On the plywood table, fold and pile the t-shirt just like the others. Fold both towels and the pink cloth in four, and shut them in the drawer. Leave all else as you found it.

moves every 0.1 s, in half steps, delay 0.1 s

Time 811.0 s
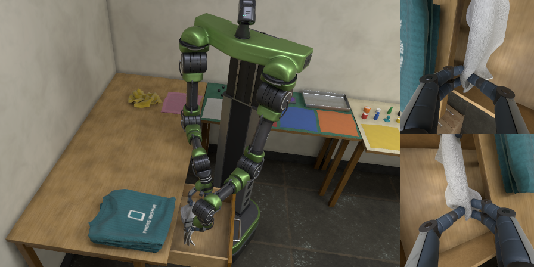C541 R508837493459587473409465524007t500489643i512514646m488513645e500784598 L504837458449583524585552501003t500508641i512487646m488488645e573781510

hold
R500500502504500499500 L500500502
R503500504506500499500 L502502502
R503502505507500496500 L502504500
R504504507509498496500 L504506499
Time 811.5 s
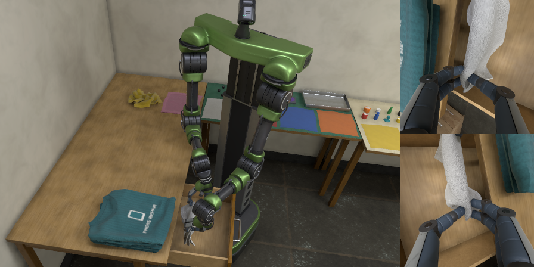C541 R508837494460588475409465523007t500489643i512514646m488513645e501784597 L504837458449583524585552501003t500508641i512487646m488488645e573781510

R504504509509498496500 L504506499
R506506509511498496500 L504506499
R506506511511500496500 L504506499
R506506509511500496500 L504504499
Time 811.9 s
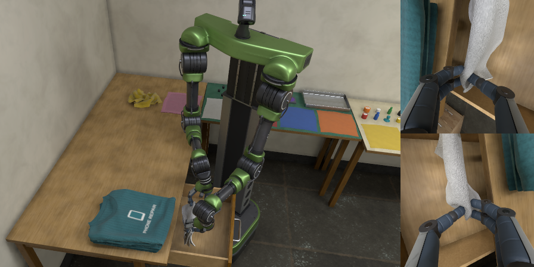C541 R509838495462590480408466520007t500489643i512514646m488513645e501784595 L505839458449583524585552501003t500508641i512487646m488488645e573781510

R504504509509500496500 L504504499
R504504507507498496500
L502502500
hold
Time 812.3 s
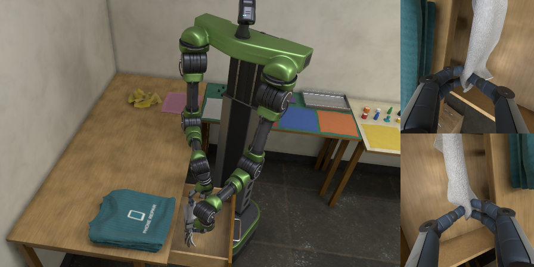C541 R509839496464592484408467518007t500489643i512514646m488513645e501784593 L505839457449583524585552501003t500508641i512487646m488488645e573781510

R501498504502500500500
R501498504
hold
hold
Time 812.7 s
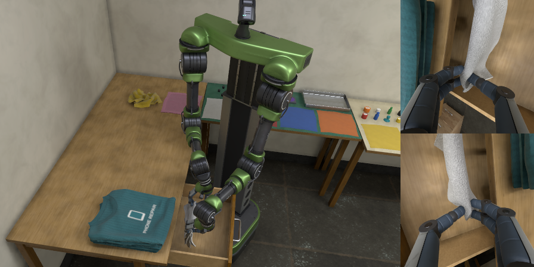C541 R509839496464592485407467518007t500489643i512514646m488512645e501784593 L505840457449583524585552501003t500508641i512487646m488488645e573781510

hold
hold
hold
hold
